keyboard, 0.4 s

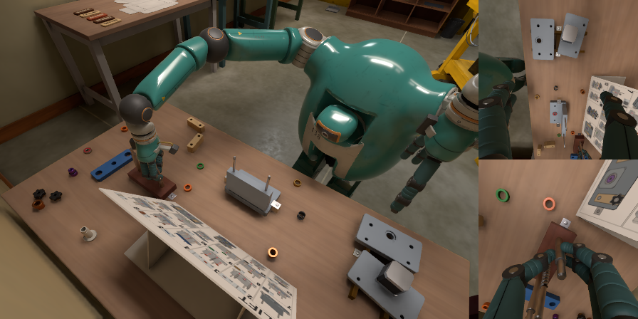R -219 582 442, 0 100 -1, -9 -1 -100, 6, tips 0 -12 145, 12 12 147, -12 10 146. L 344 349 270, -1 100 0, -58 0 -81, 126, tips 0 75 145, 12 -74 147, -12 -74 147. Base. Camera 682, 4 75 66, 100 -6 0

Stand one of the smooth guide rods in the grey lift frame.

R> r4 x6 index 0 -1 -1 middle 0 -1 0
